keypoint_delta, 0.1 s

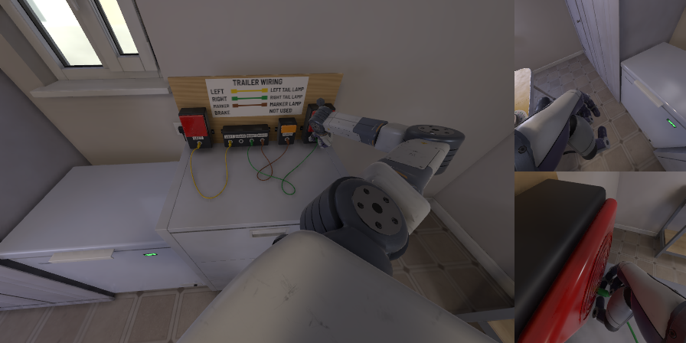R 287 507 703, -28 83 48, 96 27 8, 5, tips 16 33 105, 18 61 108, 6 45 63, -10 43 56, -22 42 51. L -548 371 -103, 14 92 37, 99 -14 -3, 10, tips 17 -29 107, 17 -65 108, 7 -44 74, -10 -40 66, -21 -39 60. Base. Head -53 46. Camera 545, 0 72 70, 100 0 0

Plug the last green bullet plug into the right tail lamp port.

R500500500491498499510503501t500493500i499507500m500499506r501497505l501497504 L500500500t499500500i500500500m500500500r500500500l500500500 B500500500
